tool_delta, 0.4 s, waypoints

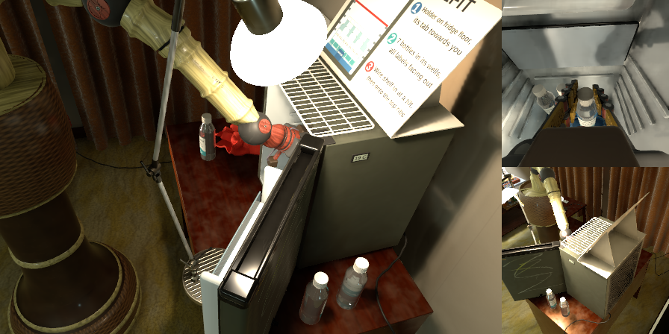R 265 731 822, 82 51 24, 28 0 -96, 31. Base. Camera 1780, 3 69 72, 100 -5 0

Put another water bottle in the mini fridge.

R510503567499501500489
